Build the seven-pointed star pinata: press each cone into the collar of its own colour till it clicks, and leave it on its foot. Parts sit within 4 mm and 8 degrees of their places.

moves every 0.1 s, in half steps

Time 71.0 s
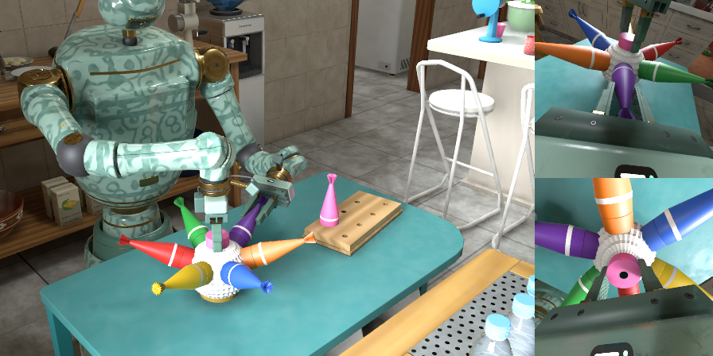C525 R471668527500600499512499401049e398617533 L487670558454534418413500549032e483675666

L488502489
R503502511 L496496502
R502502507 L502490515
R499502504 L504490517
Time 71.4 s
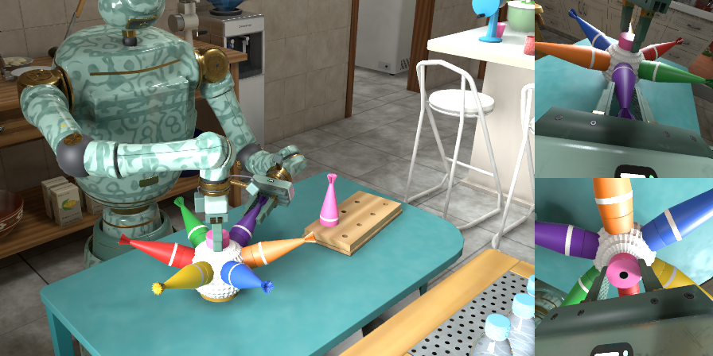C525 R471668527500600500513500401049e398617533 L487670559454534418413499549032e484675667

L503492511
hold
hold
L503496505500500500523
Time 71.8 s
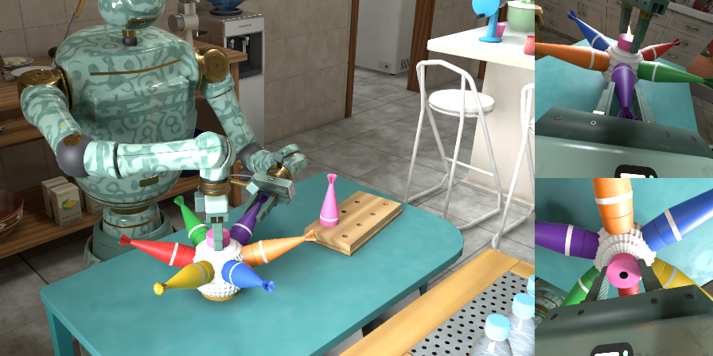C525 R471668528501600501513501401049e398617533 L487670560454533418413499549032e484675667

hold
hold
hold
R497500497 L502496504
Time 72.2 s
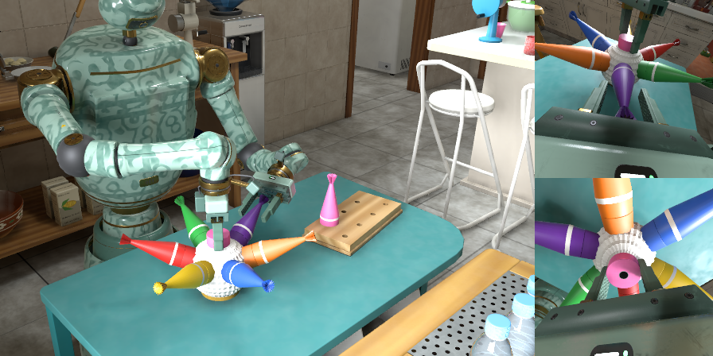C525 R471668528501600501513500401049e398617533 L487669561454533418413499549055e485674668

R497492497 L505488512501500499500
R497488497 L511476521507498495500
L520460529516498491500
R500490503 L527456532525498487500e568460507
